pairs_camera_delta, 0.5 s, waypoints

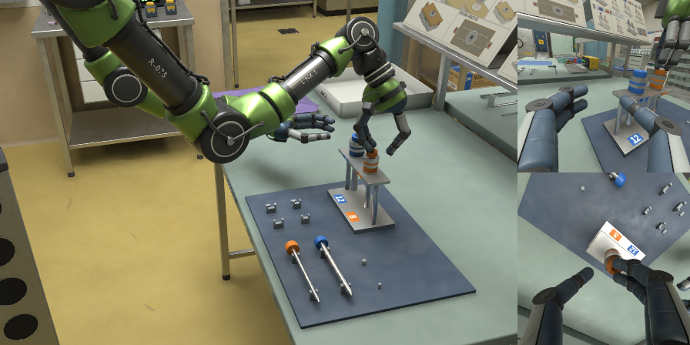R 261 -57 1146, 3 86 51, -85 -25 47, 26, tips 0 -23 145, 12 20 145, -12 20 145. L 168 -105 1331, 96 11 -25, -27 49 -83, 45, tips 0 31 145, 12 -30 146, -12 -30 146. Base. Camera 735, -2 -87 -50

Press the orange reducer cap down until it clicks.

R: position x=+1 y=+12 z=+7 rotation rx=-0.3 ry=+0.0 rz=+0.1 grip=+3 thumb thumb_x=+0 thumb_y=+0 thumb_z=+0 index index_x=+0 index_y=+4 index_z=+2 middle middle_x=+0 middle_y=+4 middle_z=+2 | L: position x=+2 y=+0 z=+1 rotation rx=+0.0 ry=-0.1 rz=+0.1 grip=+1 thumb thumb_x=+0 thumb_y=+0 thumb_z=+0 index index_x=+0 index_y=+0 index_z=+0 middle middle_x=+0 middle_y=-1 middle_z=+0 | base forward=+0 left=+0 turn_left=+0.0
